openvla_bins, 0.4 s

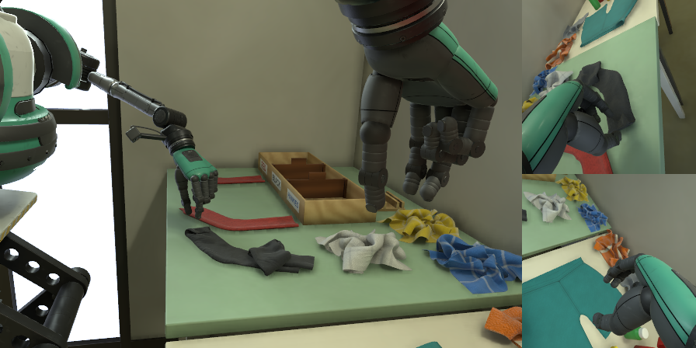R 117 12 354, -5 96 27, 78 -13 62, 49, tips 15 15 125, 23 79 126, 6 79 126, -10 40 66, -22 39 59. L -149 81 919, 2 98 19, -66 -13 74, 12, tips 15 -28 124, 15 -66 126, 6 -44 74, -10 -40 65, -22 -39 59. Base. Camera 377, 4 -96 -26

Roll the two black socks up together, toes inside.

128 128 128 128 128 128 131 128 128 128 128 128 128 128 128 128 128 128 128 128 128 128 129 118 125 129 125 128 45 128 128 128 128 128 128 128 128 128 128 128 129 128 128 128 128 128 128
